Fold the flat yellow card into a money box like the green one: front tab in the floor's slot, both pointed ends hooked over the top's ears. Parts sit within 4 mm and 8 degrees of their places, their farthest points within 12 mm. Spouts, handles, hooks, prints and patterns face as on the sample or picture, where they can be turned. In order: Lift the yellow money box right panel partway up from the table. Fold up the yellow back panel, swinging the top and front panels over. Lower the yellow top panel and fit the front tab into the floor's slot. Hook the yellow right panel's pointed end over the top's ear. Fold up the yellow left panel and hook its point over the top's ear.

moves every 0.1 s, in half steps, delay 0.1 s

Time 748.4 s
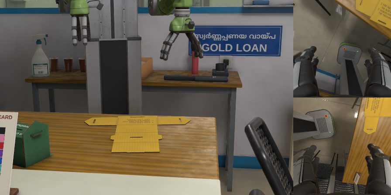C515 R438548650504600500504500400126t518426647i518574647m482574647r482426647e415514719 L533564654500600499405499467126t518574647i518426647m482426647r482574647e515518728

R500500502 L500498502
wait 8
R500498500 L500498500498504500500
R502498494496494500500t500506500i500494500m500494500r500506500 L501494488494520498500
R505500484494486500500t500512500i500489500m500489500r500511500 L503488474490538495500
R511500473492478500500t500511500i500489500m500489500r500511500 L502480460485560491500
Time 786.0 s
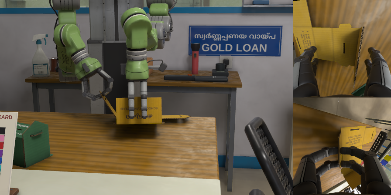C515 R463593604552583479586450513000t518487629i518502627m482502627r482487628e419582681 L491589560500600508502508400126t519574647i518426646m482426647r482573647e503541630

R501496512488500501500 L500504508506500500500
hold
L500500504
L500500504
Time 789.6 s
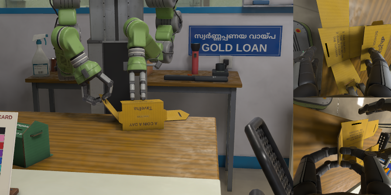C515 R463595600552586496586449504000t518487629i518502628m482502627r482487628e421579669 L490596610501594466503466406126t518574647i518426646m482426647r482573647e514567699

hold
Ri499482485m499482483r499520484 L500498502
Ri499482485m499482484r499520484
Ri499482485m499482484r499520484
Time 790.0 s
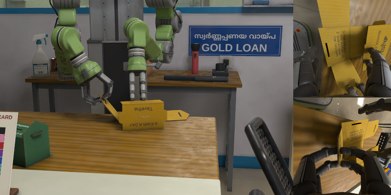C515 R463595600552586496586449503000t518487629i518502628m482502627r482487628e421579669 L490596610501594466503466406126t519574647i518426646m482426647r482575647e514567699

Ri499482485m499482484r499520484 L500498500
Ri499482485m499482484r499520484 L502488494496500500500
Ri499482485m499482484r499520484 L503474486492502500500
R500502502498504502500i499482485m499482484r499520484 L509464473484504499500t499500500
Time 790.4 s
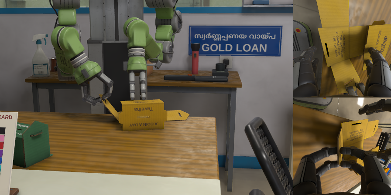C515 R463595600552586496586449503000t518487629i518502628m482502627r482487628e421579669 L490595610501594465503465406126t519574647i518426646m482426647r482575647e514567698

R498502500494508502500i499482485m499482484r499520484 L512464463480502499500
R500502500488512505500i499482485m499482484r499520484 L518480457476502499500
R500504500486514505500i499482485m499482484r499520484 L522498457474500501500
R500504500488512503500i499482485m499482484r499520485 L524526467476500499500
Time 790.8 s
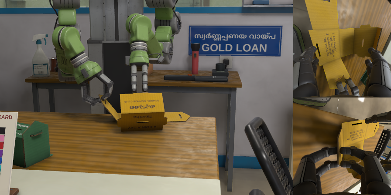C515 R463595599550586489586450501000t518487629i518502628m482502627r482487628e421580672 L493589602501588453501453412126t518574647i518426646m482426647r482574647e514568697

R500502500492508502500i499482485m499482485r499520485 L523544479480500499500
R498502500496506502500i499482485m499482485r499520485 L516548491
Ri499482485m499482485r499520485 L506540498
Ri499482485m499482485r499520485 L502530502498500500500
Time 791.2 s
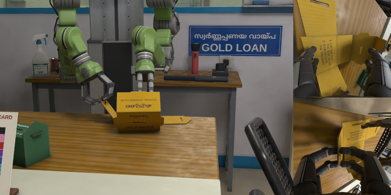C515 R462596599548586481587451498000t518487629i518502628m482502627r482487628e420582676 L497596596501581442501442419126t518574647i518426646m482426647r482574647e515574702

Ri499482485m499482485r499520485 L500520502
Ri499482485m499482485r499520485 L500516504
Ri499482485m499482485r499520485 L500516502
Ri499482485m499482485r499520485 Li500498500m500498499
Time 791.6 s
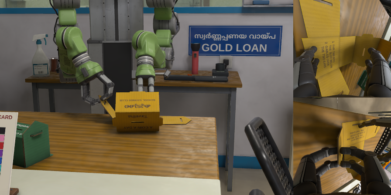C515 R462596599548586480587451498000t518487629i518502628m482502627r482487628e420582676 L497599596500581442501442419126t518574647i518428647m482428647r482574647e515574703

Ri499482485m499482485r499520485 Li500497500m500497499
Rt500508496i499486489m499486489r499516489 Li500496499
Rt500503499i500495497m500495497r500506497 Lm500496499
Rt500499500i500500501m500500501r500500501 Li500495498
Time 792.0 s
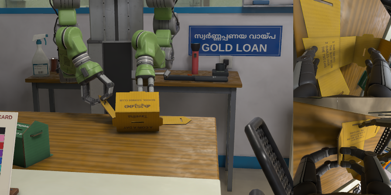C515 R462596599548586480587451498000t518487629i518502628m482502627r482487628e420582676 L497599596501582443501442418126t518574647i518428648m482428647r482574647e515574702

Rt500499500i500501500m500501500r500499500 Lm500495498
Rt500498500i500502500m500502500r500498500 Li500495498
Rt500498500i500503500m500503500 Li500494498
R502500500t500496500i500504500m500504500r500497500 Lm500495498
Ri500503500m500503500 Li500494497m500494498
Rt500499500r500498500 Li500494497
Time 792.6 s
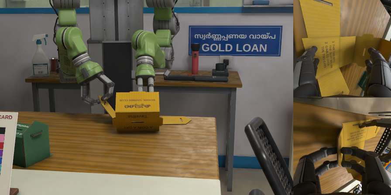C515 R462596599548586480587451498006t518484629i518505628m482505627r482484628e420582676 L497599596501582442501442418126t518574647i518428648m482427647r482574647e515574702

Rt500502499r500499499 Li500493497m500494497
Li500494497
hold
Rr500501500 Li500494497
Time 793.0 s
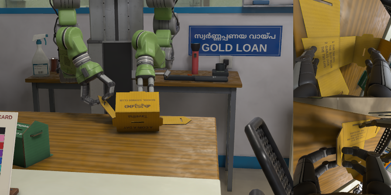C515 R462596599548586480587451498008t518483629i518507628m482507627r482482628e420582676 L497599596500582442501442418126t518574647i518427647m482427647r482574647e515574702

Rt500501500r500502500
Rr500504500 Li500493498m500494498
R502498502504496500500t500501500r500504500
R502498502510492497500
R502498502516490497500r500503500
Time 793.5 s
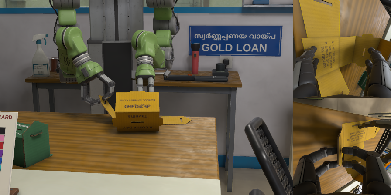C515 R463596599548586483587451499007t518484629i518507628m482507627r482485628e421582675 L497599596501582442501442418126t518574647i518426647m482426647r482574647e515574702

R504496502518488497500 Li500493497
R504496502516488497500r500502500
R504498502514490497500 Li500493496m500494497
R502498502508494498500
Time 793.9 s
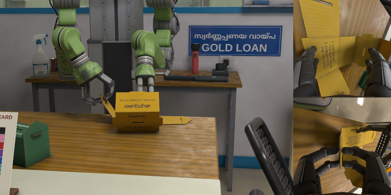C515 R463596600551586497586449500006t518484629i518507628m482507627r482487628e421579669 L497599596501582442501442418126t518574647i518426647m482426647r482574647e515574702

R502498502r500501500
Lm500494498
hold
Rt500503502i500500503m500501504r500498503
Rt500506502i500498503m500499504r500497503
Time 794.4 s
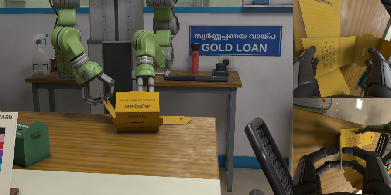C515 R463595600552586500586448500006t518485629i518507628m482507627r482487628e421578667 L497599596500582442501442418126t518574647i518426646m482426646r482574647e515574702

Ri500497502m500498502 Li500494498
Rt500501500i500500499m500500499r500501500
Rt500506495i500491493m500491493r500511494 Li500495498
Rt500512491i500482486m500483487r500520487 Li500495498
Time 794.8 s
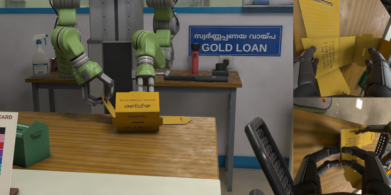C515 R463595600552586500586448500001t518489631i518506631m482506630r482485631e421578667 L497599596500582442501442418126t518574647i518425646m482426647r482574647e515574702

Rt500516488i500478482m500478483r500523483
R500498500t500515489i500479483m500480484r500521485
Ri500479484
hold
L500512504i500496499
L500496506500500500500
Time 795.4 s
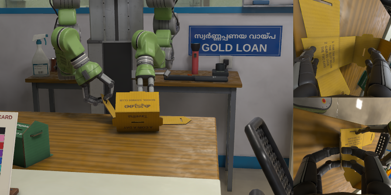C515 R463595600552586500586448500000t518490630i518504629m482504628r482489629e421578667 L497599596501582442501442418126t518574647i518425646m482426647r482574647e515574702

L500476506504500500500m500494497
L500442504510500499500i500498499m500499499
L500422502516502499500i500503501m500504501
L499416490524502501500i500504501m500505502
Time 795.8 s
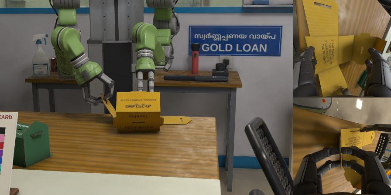C515 R464595600552586500586448500000t518490630i518504629m482504628r482489629e421578667 L498592597501585448501448415126t518574646i518422645m482422645r482574647e514572699

L499420478532500500500
L498426468536500500500
L500438462536500498500
R500498506494500500500 L500450458536500498500e484422389
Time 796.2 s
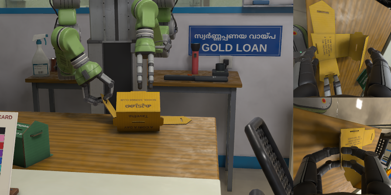C515 R463595600552586500586448500000t518490630i518504629m482504628r482489629e421578667 L497576592500595469501469405126t518574646i518426646m482426646r482574647e511558680

R501494512486500501500 L502462456538500500500
R499490520478500501500 L501476452536502500500
R499486526472500500500 L500486458534500500500
R500488530468500500500i500480485 L499496474526500499500
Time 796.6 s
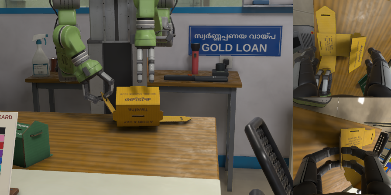C515 R463594602551585490586449506000t518490630i518504629m482504628r482489629e421580672 L498570582500600496500496400126t518574646i518426646m482426646r482574647e508539658

R502490532466500500500 L500504492518500499500
R502490532468500502500 L501508510512500499500
R502492528470500502500 L501508520510500499500
R501494522476500499500 L499510524510500499500
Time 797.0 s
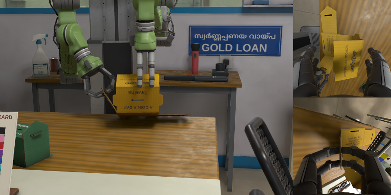C515 R463591608551580470586452518000t518490630i518504629m482504628r482489629e419585686 L498570581500600510500510400126t518574646i518426646m482426646r482574647e508529649

R501496514484500499500 L499514524510500501500
R498500506 L501510514
L500504506502500500500
R500500502 L500500502
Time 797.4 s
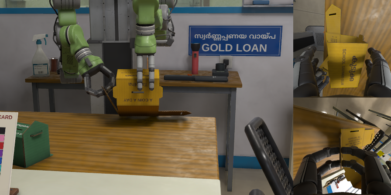C515 R463591610552577463585453522000t518490630i518504629m482504628r482489629e417587695 L498572585500599515500515401126t518574646i518426646m482426646r482574647e508527650

hold
hold
hold
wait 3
L502518502506500500500
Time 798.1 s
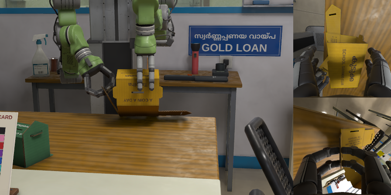C515 R463591610552577463585453522000t518490630i518504629m482504628r482489629e417587695 L498572585500599515500515401126t518574646i518426646m482426646r482574647e508527650

L502536502512500499500
L502542498516500499500
Ri500480486r500521484 L498538496514500501500
L486534505510500501500
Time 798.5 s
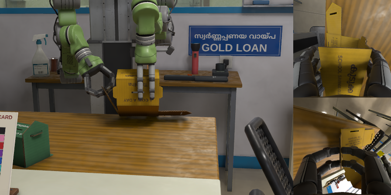C515 R463591610552577463585453522000t518490630i518504629m482504628r482489629e417587695 L498579585500597524500524403126t518574646i518426646m482426646r482574647e508528647

L475532515506500500500
L469528522504500500500
L467528522506500500500
L471526518506500500500
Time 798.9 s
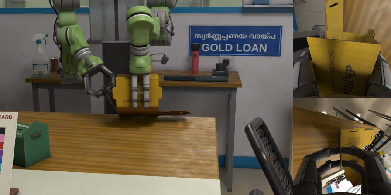C515 R463591610552577463586453522000t518490630i518504629m482504628r482489629e417587695 L492586588500596529500529404126t518574646i518426646m482426646r482574647e506531645

L475522511506500500500
L484512509e492512494
R500498502e500500500
Re500498500 L500500504
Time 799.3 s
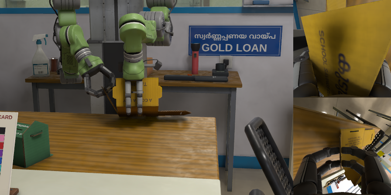C515 R463591610552577463586453522000t518490630i518504629m482504628r482489629e417587695 L488590590500595533500533405126t518574646i518426646m482426646r482574647e503533645

hold
hold
L500498504
R500500500 L500496506
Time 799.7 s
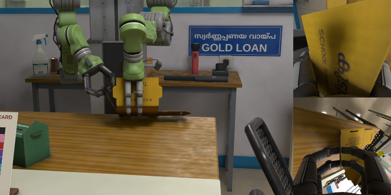C515 R463591610552577463585453522000t518490630i518504629m482504628r482489629e417587695 L488590590500595533500533405126t518574646i518426646m482426646r482574647e503534645

R500500496506500502500 L500498508
R499502490512500501500t500515488i500481487m500479483 L500502506
R501502484518500501500 L500506506r500499500
R501504480524500501500 L500508508
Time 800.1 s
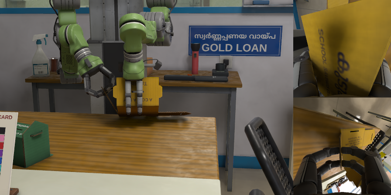C515 R463592609552579468586452520000t518490630i518504629m482504628r482489629e418587692 L488590591500595532500532405126t518574646i518426646m482426646r482575646e504534646

R501506474530500500500 L501508510
R498510470536500500500 L501508512
R499506478526502499500 L499506510t501498501r500496501
R499502490510502499500
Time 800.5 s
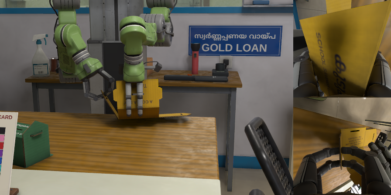C515 R463593604552584485586449510000t517490630i518504629m482505628r482490629e420583678 L488592592500595532501532405126t518575646i518426646m482426646r482577646e504536647

R500500500 Lr500495501
L500498504498500500500
Lt500498501r500496502
hold
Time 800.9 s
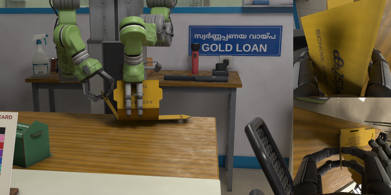C515 R463593603552585488585449508000t517490630i518504629m482505628r482490629e420582675 L488593592500595532501532405126t519575646i518426646m482426646r482574646e504536648

R500500500502502500500 L500500504
R495508490514500493500 L501506510496502500500
R487518481525500485500 L499512520490502501500t499498501i500501501
R489516483523500485500t501516488i499481488 L500510536480500501500
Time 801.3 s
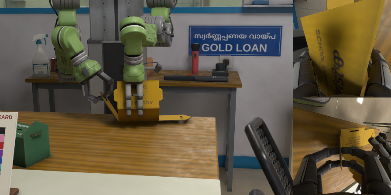C515 R463595602555584494584446505000t517490630i518504629m482505628r482490629e420581673 L488594593500595530500530405126t519574647i518426646m482426646r482574646e504537649

R494506492 L501504548470500500500
L501502558462500500500t500498500
L502512564460500500500
Re500500498 L502520564460500500500i500501500e525572619
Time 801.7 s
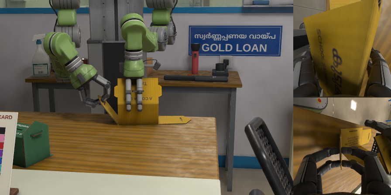C515 R462596600559581501581441501000t518490630i518504629m482504628r482490629e419580669 L488595602500600506501506400126t518574647i518426647m482426646r482574646e506549668

Re500498498 L501528558462500500500r500497502e528564613
L501530548468502502500i500500499
Ri499481488m499479482r499522483 L502520528482502501500
L502504506496500500500r500497501
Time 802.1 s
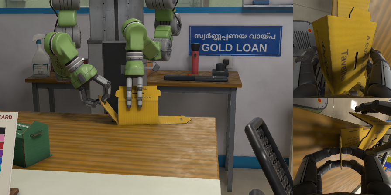C515 R462596600559581501581441501000t518490630i518504629m482504629r482490629e419580669 L488600613500598480500480402126t518573647i518427647m482426646r482574647e512564692

L501486478514500499500i500499500
L499476454528500498500t500500501
L498472436538500500500t500501500r500499500
L498476432540500500500
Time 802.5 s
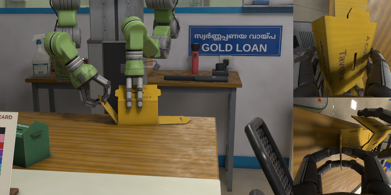C515 R462596600559581500581441500000t518490630i518504629m482504628r482490629e419580669 L488598606500600492500492400126t518573647i518425646m482426646r482572648e510560685

L500488438534500500500
L503500446524500499500r500501499
L506502458512500499500r500502499
L506498468e496484460
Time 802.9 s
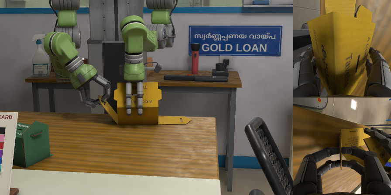C515 R462596600559581500581441500000t518490630i518504630m482504628r482490629e419580669 L488596594500599516500516401126t518574647i518425646m482426646r482572647e505546660

L505498484e499490482
L502498496
hold
hold
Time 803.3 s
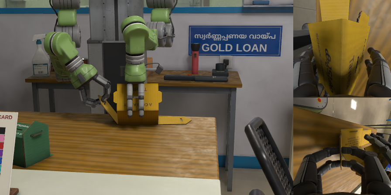C515 R462596600559581500581441500000t518490630i518504630m482504628r482490629e419579669 L489596590500599516500516401126t518574647i518426646m482426646r482573647e505543655

L502484508492500500500
L507470516484500501500
L508464528482502499500
Re500498498 L506470536482502499500e509524552
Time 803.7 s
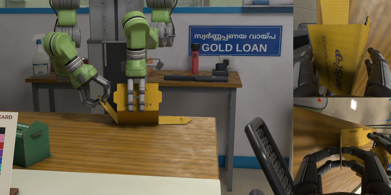C515 R462596600559581500581441500000t518490630i518504630m482504628r482490629e419579669 L490592592500600508500508400126t518574647i518426646m482426646r482573647e506544660

Re500496498 L504488536484500501500e509540550
Re500496498 L502506534484500501500e509550548
L500516536480500499500
L500520542474500499500
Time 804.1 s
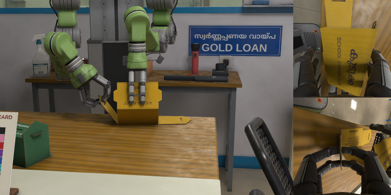C515 R462596600559581501581441500000t518490630i518504630m482504629r482490629e419579669 L491590599500600495499495400126t518574647i518426646m482426646r482574646e508552671

L500524544470500502500
L502524542468500502500
L502524534474500501500r500498501
L501520524482500499500
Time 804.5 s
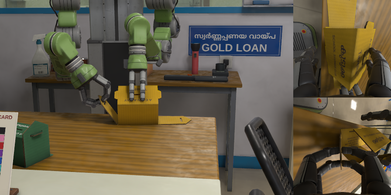C515 R462596600559581501581441500000t518490630i518504630m482504629r482490629e419579669 L491594607500596472500472404126t518575646i518426646m482426646r482575646e511565689

L501514512490500499500
Lt500498501
L500504502t500497501r500497502
R500498502 Lr500496502
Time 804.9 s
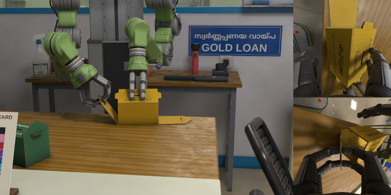C515 R462596600559581501581441500000t518490630i518504630m482504629r482490629e419579669 L491596609500594465499465406126t518575646i518426646m482426646r482576646e514570697

Lt501497501
Lt501497501
L500504500500500500500r500496501
L500510502494500500500
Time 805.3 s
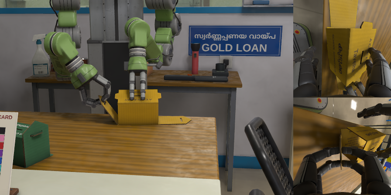C515 R462596600559581501581441500000t518490630i518504630m482504629r482490629e419579669 L491596609500594465499465406126t519574646i518426646m482426646r482575647e514570697

L500516504486500501500r500496501
L500522506480498501500
L500522508480500501500t500498501
L500520506
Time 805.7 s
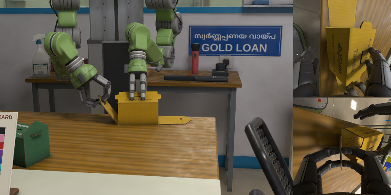C515 R462596600559581501581441500000t518490630i518504630m482504629r482490629e419579669 L491598609500589454500454411126t519574646i518426646m482426646r482574646e516573703

L502516502
L500512500t499497501
L500510500r500496502
Ri499481488m499478481r499522482
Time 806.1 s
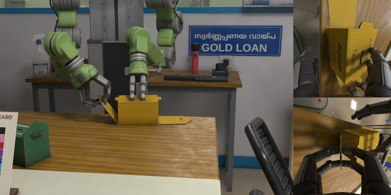C515 R462596600559581501581441500000t518490630i518504630m482504629r482490629e419579669 L491600610499587450499450413126t519575646i518426646m482426646r482575646e518575707

Lr500494503
Lt500495502i500501499m500502499
Li500507501m500509502
Li500518505m500518505
Li500518504m500518504
Li500518503m500518503
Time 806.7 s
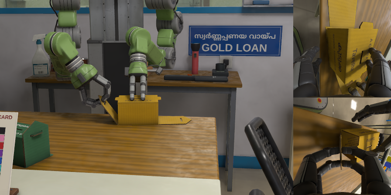C515 R462596600559581501581441500000t518490630i518504630m482504629r482490629e419579669 L491600610499587450499450413122t518575646i518437649m482438649r482576646e518575707

Li500518502m500518502
Li500518501m500518501
Li500516500m500515500
Li500511499m500510499
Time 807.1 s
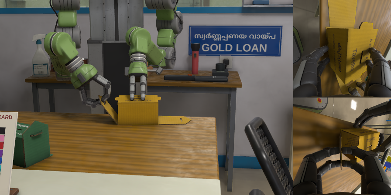C515 R462596600559581501581441500000t518490630i518504630m482504629r482490629e419579669 L491600610499587450499450413100t518575646i518459652m482460652r482575646e518575707

hold
Ri499481488m499478481r499522482
Ri499481488m499478481r499522482
Ri499481488m499478481r499522482
Ri499481488m499478481r499522482 L500510502
Ri499482488m499478481r499522482 L500514504500500500500
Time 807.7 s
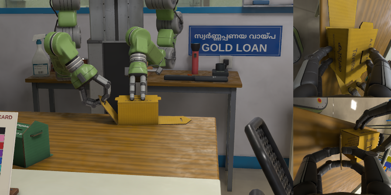C515 R462596600559581501581441500000t518490630i518504630m482504629r482490629e419579669 L491600610499587450499450413092t518575646i518467651m482467651r482576646e518575707

Ri499482488m499478481r499522482 L500516506494500500500
Ri499482488m499478481r499522482 L500514506496500498500
Ri499482488m499478481r499522482
Ri499481488m499478481r499522482
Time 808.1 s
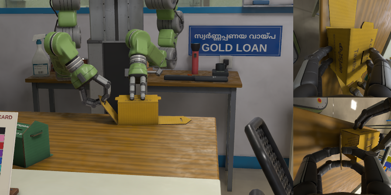C515 R462596600559581501581441500000t518490630i518504630m482504629r482490629e419579669 L491601610500584446499446416093t518576646i518467651m482467651r482576646e519576710

Ri499482488m499478481r499522482
Ri499482488m499478481r499522482
Ri499482488m499478481r499522482
Ri499482488m499478481r499522482 L502510500502500500500
Ri499482488m499478481r499522482 L502512500498500500500
Ri499482488m499478481r499522482 L500514500496500500500
Ri499482488m499478481r499522482 L500516500494500500500
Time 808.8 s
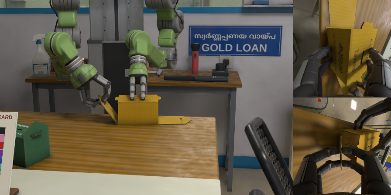C515 R462596600559581501581441500000t518490630i518504630m482504629r482490629e419579669 L491601610500583444499444417093t518575646i518467651m482467651r482576646e520576711

Ri499482488m499478481r499522482 L500516498494500500500
Ri499482489m499478481r499522483 L500516498494500500500
Ri499482489m499478481r499522483 L500516498494500500500m500505498
Ri499482489m499478481r499522483 L500514500494500500500i500501500
